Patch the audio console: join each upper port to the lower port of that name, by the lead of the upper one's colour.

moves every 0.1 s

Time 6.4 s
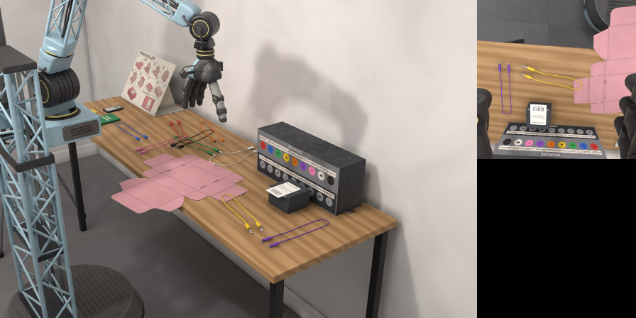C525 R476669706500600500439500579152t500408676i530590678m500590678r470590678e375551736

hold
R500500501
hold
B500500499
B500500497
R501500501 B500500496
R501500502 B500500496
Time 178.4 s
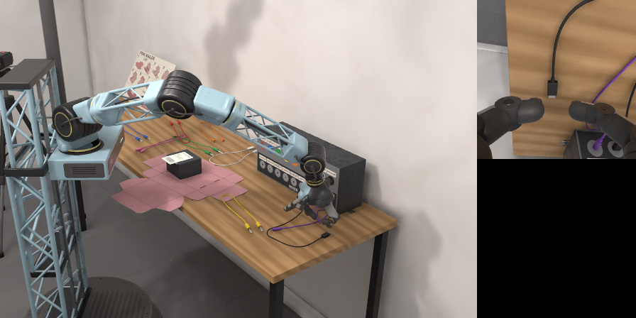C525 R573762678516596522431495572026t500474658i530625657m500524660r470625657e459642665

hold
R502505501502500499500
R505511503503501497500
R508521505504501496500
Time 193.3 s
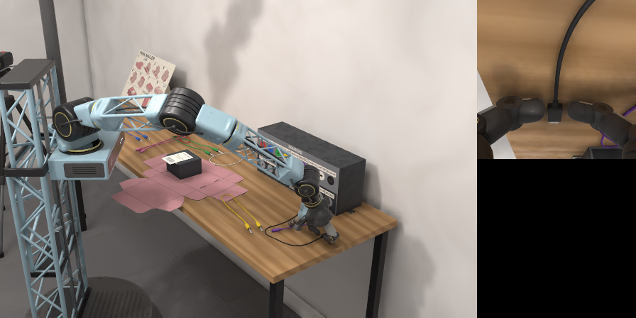C525 R577780681527592527438495578021t500476658i530625657m500521660r470625656e460654660

Rt500503500m500495500
Rt500503500m500495500
Rt500503500m500495500
Rt500503500m500495500
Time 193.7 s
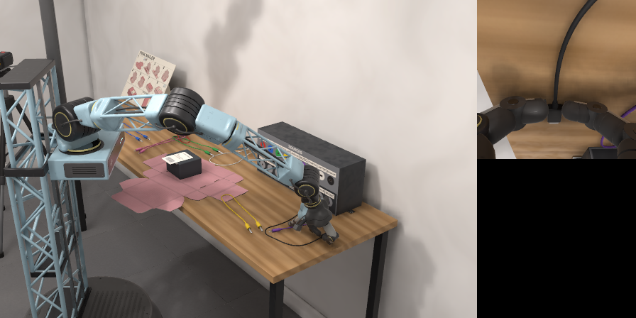C525 R577780681527592527438495578013t500479658i530625657m500516660r470625656e460654660

Rt500501500m500500501
Rt500502499i500499501m500495498r500497502
Rt500503499i500497503m500495497r500494505
Ri500496503m500494497r500494505
Ri500496504
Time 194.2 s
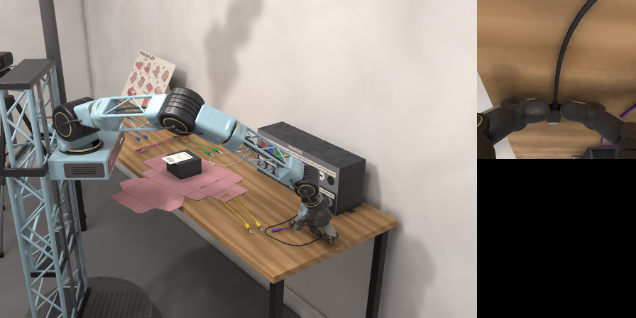C525 R577780681526592527438495578011t500480658i530623658m500514660r470620660e460654660

R500499500t500503498i500496503m500494497r500495504
R500496500t500504498i500493506m500493497r500494504
R500492500t500505498m500492497r500494505
R500488500i500493506m500492496r500494504
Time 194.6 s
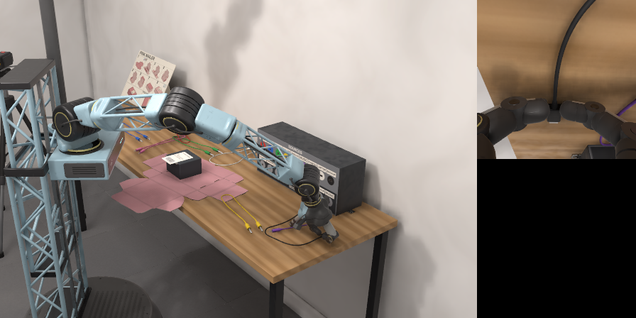C525 R576778681526592527438495578010t500480658i530618663m500514660r470614665e460653660

R500482500t500506497i500495504m500490495r500493504
R500478500i500495503m500491495r500492505
R500480500i500495503r500492505
R500486500i500496503r500493504
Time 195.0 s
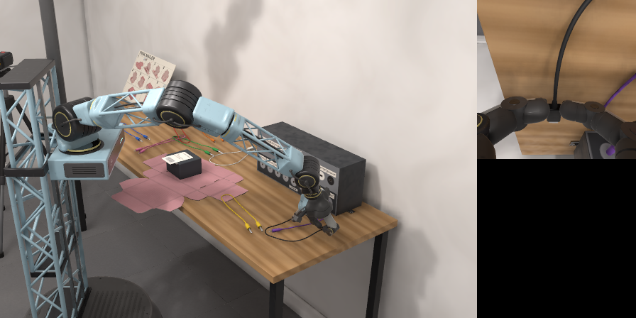C525 R577771681527592527438495578010t500480658i530612667m500514660r470607670e458648660

R500493500i500492505r500492504
Rr500492504
Ri500497502
Ri500497501r500496502
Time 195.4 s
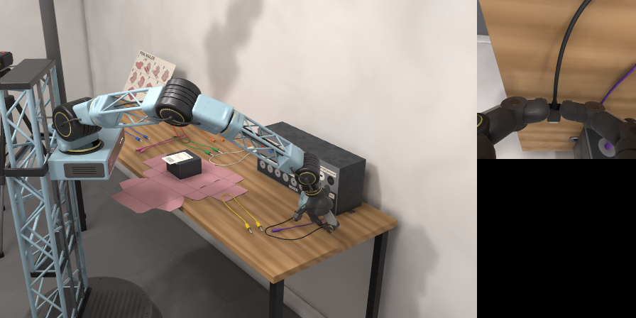C525 R577769681527592527438495578010t500480658i530604672m500514660r470598675e458647661

R500499500t500507497m500490495r500499501
R499496504t500510495i500499501m500485492
R497492509i500496502m500485491
R495486517i500496502m500484491r500499500
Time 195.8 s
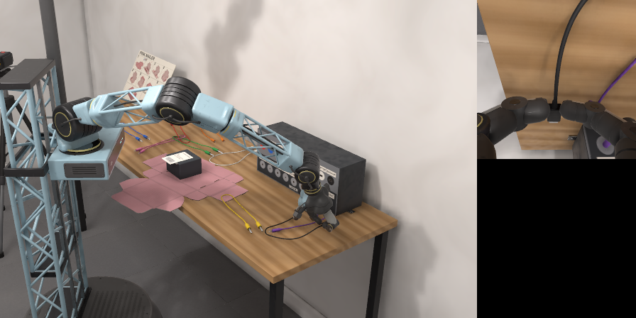C525 R576768682526592527438495578010t500480658i530604673m500514661r470596676e457645661

R493481524500500499500i500500499
R492475531i500499500r500499500
R490472535500500499500i500498501e494466518
R491470538500500499500i500495502
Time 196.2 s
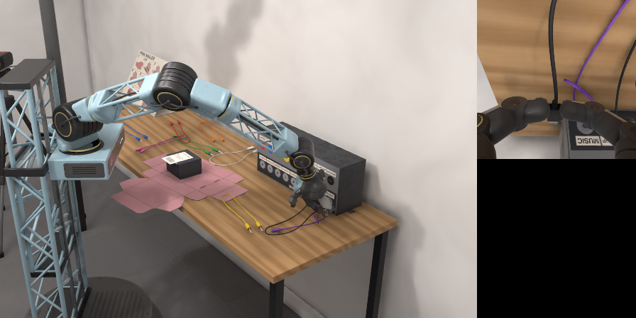C525 R573758694528592527438496578010t500480658i530600674m500514661r470595676e455634666

R490471537500500499500
R491474533500500499500
R492478528i500498501
R495484521
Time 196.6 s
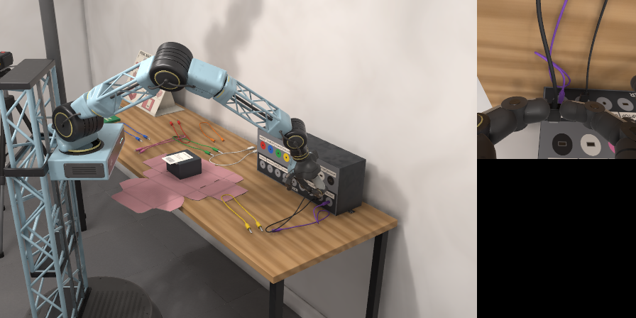C525 R569747708530592527438497578010t500480658i530595676m500514661r470595676e452622673

R497489513
R498495506
hold
hold
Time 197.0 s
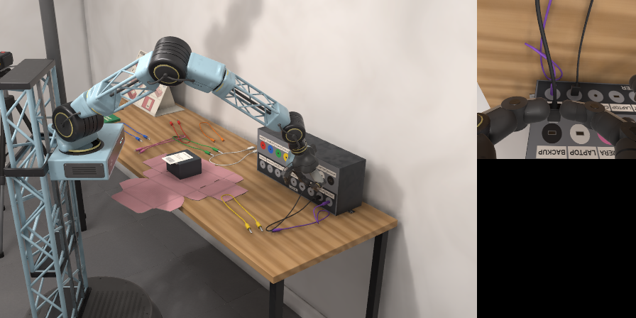C525 R568744711529592527438497578010t500480658i530594677m500514661r470595676e451619675

R500500500500500499500
hold
hold
R503500501
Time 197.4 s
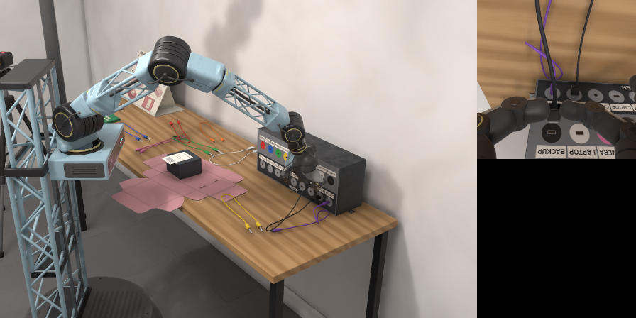C525 R568744712530591527438498578010t500480658i530594677m500514661r470595676e451619675

R506500504
R510500508
R513500510
R515500510
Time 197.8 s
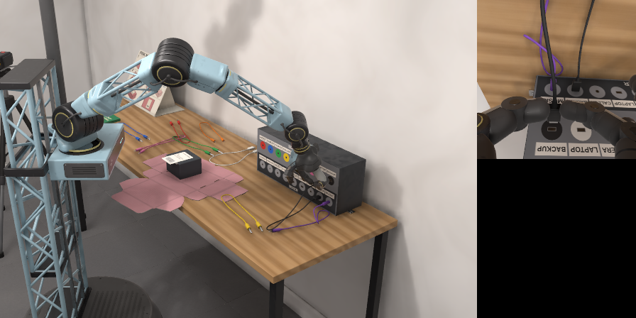C525 R572745714530592527438497578010t500480658i530594677m500514661r470595676e454621677

R515501510
R512501509
R508500506
R504499503499500500500
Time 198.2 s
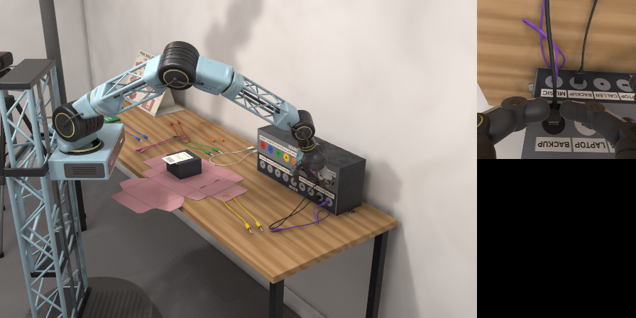C525 R577745718530592527438497578010t500480658i530594677m500514661r470595676e457624680

hold
hold
hold
hold
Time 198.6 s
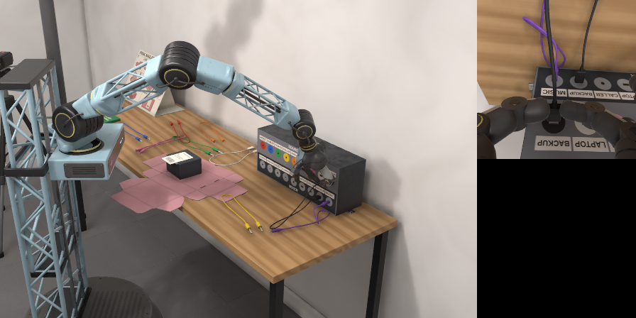C525 R577745718530592526438498578010t500480658i530594677m500514661r470595676e458624681

hold
R501500501
R503500502
R504501503
R504502503
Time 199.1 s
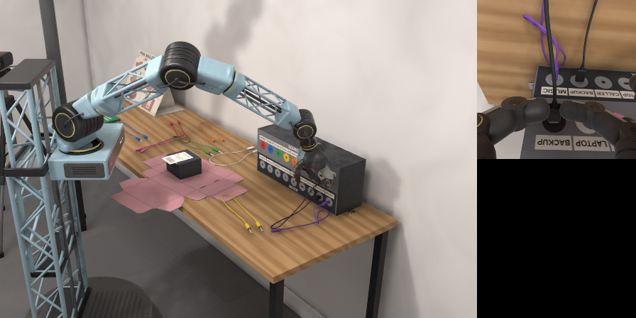C525 R578745719530592526438498578010t500480658i530594677m500514661r470595676e458625682

R504503503
R504503504
R504502504
R504501504
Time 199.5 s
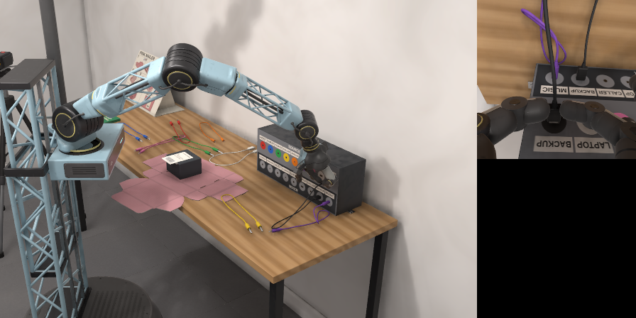C525 R580746720530592526438498578010t500480658i530594677m500514661r470595676e460626683

R504500503
R504499503t500511494m500483490
R503499502t500513493m500480488
Rt500515491m500477485
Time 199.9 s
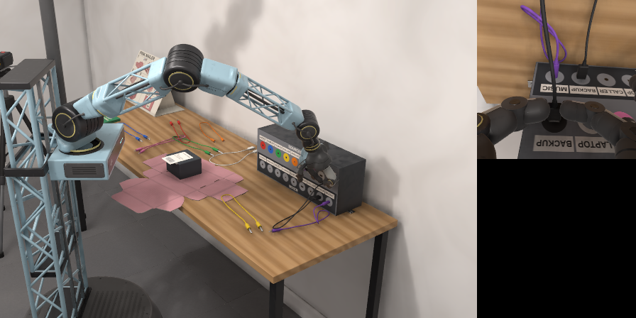C525 R581746721530592526438498578010t500481658i530594677m500514661r470595676e461627683

Rt500517490m500474483
Rt500519488m500472480
Rt500520487m500469478
R503499502
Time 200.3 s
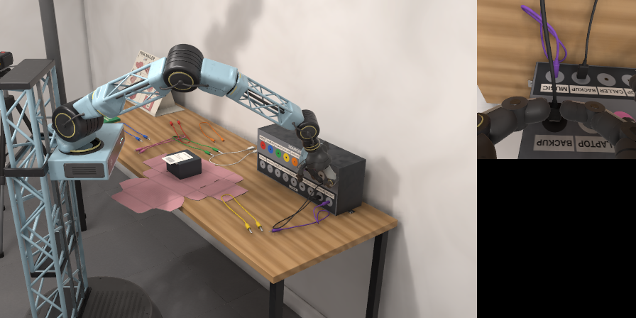C525 R581746720530592526438498578010t500481659i530594677m500514660r470595676e461627683

hold
R504499503
R504500503
R504500503501500500500
hold
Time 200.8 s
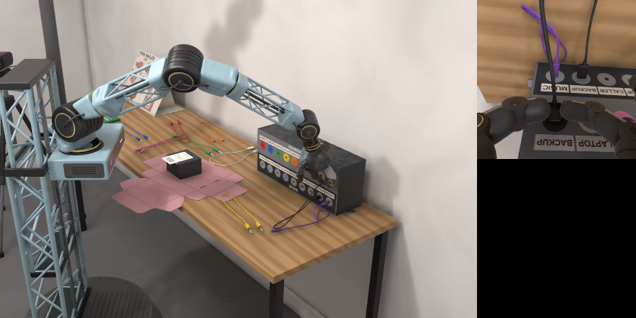C525 R581746720530592526438498578010t500481659i530594677m500514660r470595676e461627683

R505500504
R505500504500500500500
hold
hold
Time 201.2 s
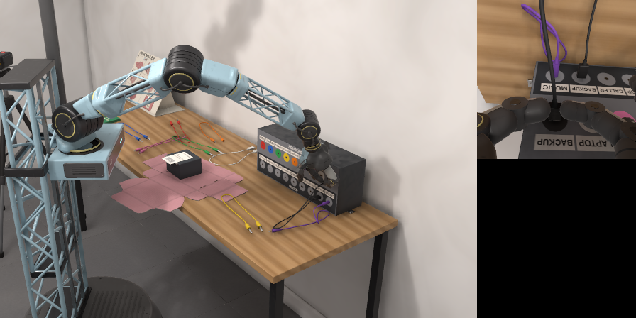C525 R581746721529592526437497578010t500481659i530594677m500514661r470595676e461628683

hold
R504499504
hold
R505500504
hold
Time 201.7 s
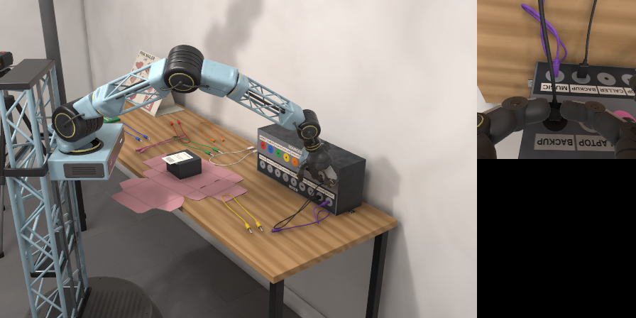C525 R581746721529592526437497578010t500481659i530594677m500514661r470595676e461628683

hold
R505499505
hold
hold
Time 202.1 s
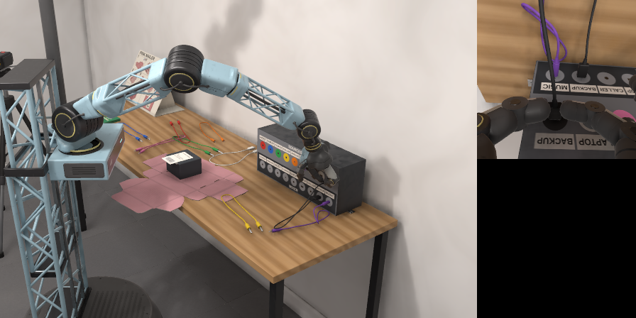C525 R581746721529592526437497578010t500481659i530594677m500514661r470595676e461628683

R505501505
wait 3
R504500504
R503500503t500516490m500475484
R502500502t500506497m500491496
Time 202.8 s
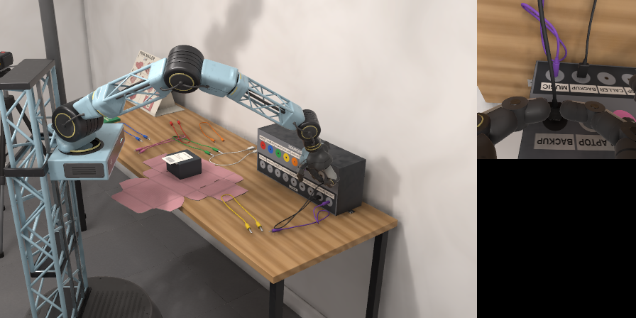C525 R581746721529592527437497578010t500481659i530594677m500514661r470595676e461628683

R501500501t500499500m500499500
R501500501m500501500
Rt500499500
Rt500498500m500502500
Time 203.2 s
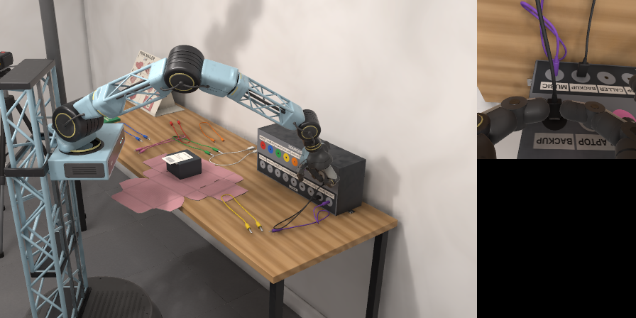C525 R581746721529592527437497578011t500480659i530594677m500514661r470595676e461628683

R500500500t500496500m500504500
R500501499t500494500i500510495m500508500r500509496
R499502500499500500500t500496499i500519490r500513494
R497504501496499500500t500498499i500520489r500525484
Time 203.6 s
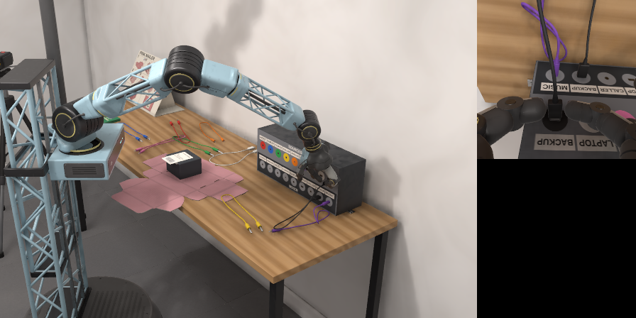C525 R581746721529592527437497578020t500476659i530599675m500519661r470599674e461628683

R495506502494499500500i500516489m500502499r500518488
R495507502494499500500i500512490m500500499r500515489
R497505500496499501500i500509492r500508493
R499503499i500511491r500505496
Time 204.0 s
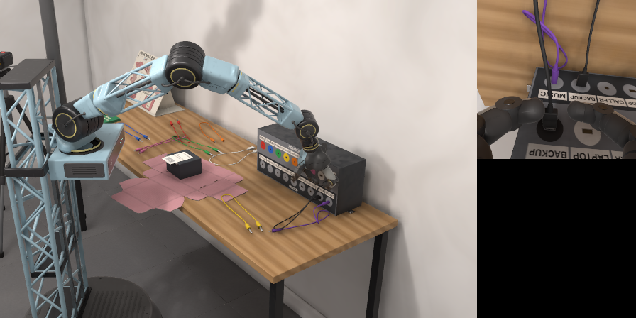C525 R580749721529593521436503577024t500475658i530616665m500522660r470621660e462626687

R499501500499500500500t500501500
Ri500505496
Ri500503497
hold
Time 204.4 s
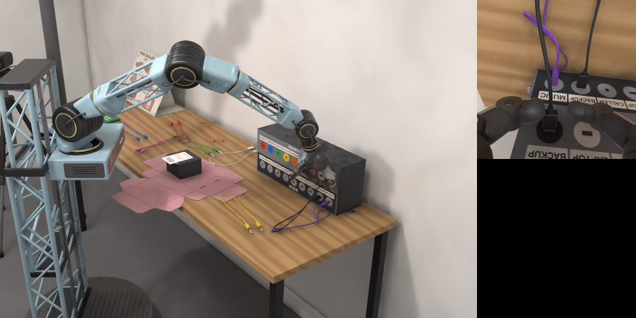C525 R579749721529594520436504577023t500475658i530624658m500522660r470625657e462625688

R500501499t500503500m500497500
R500502499t500505500m500495500
R500502498
R500502498t500499500m500495500
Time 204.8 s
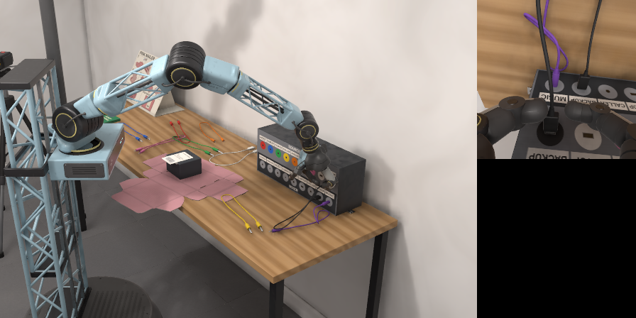C525 R579750721528594520436503577016t500479658i530625657m500518660r470625657e462626688

Rt500497500m500495500
Rm500495500
Rm500495500
Rm500495500
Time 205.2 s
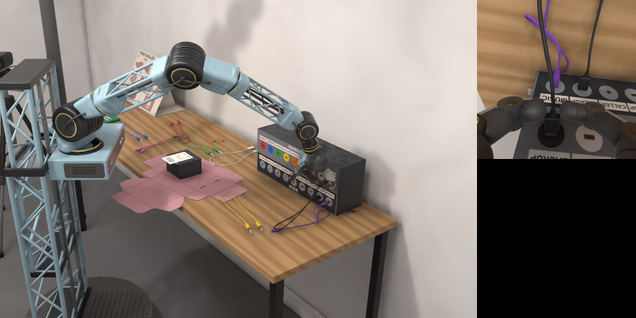C525 R580750720529594520436504577013t500476658i530625657m500513660r470625657e462626688

Rm500495500
Rm500495500
R500498501t500506498i500498502m500494496r500499501
R500497503t500503500i500500501m500499500r500500499
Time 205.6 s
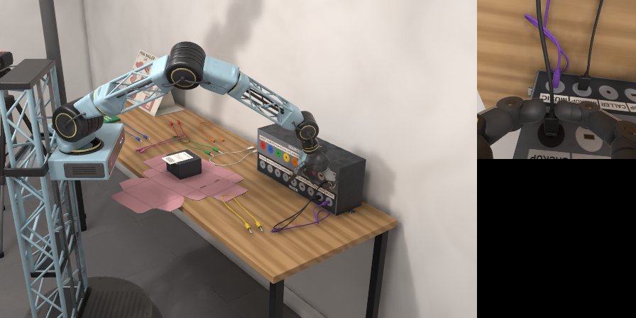C525 R580750720529594520436504577007t500477657i530625657m500507660r470624657e462626688

R501497504t500506500m500499500
R503499504t500505501r500501499
R505500506t500506501m500500501
R507500508t500506500i500501499
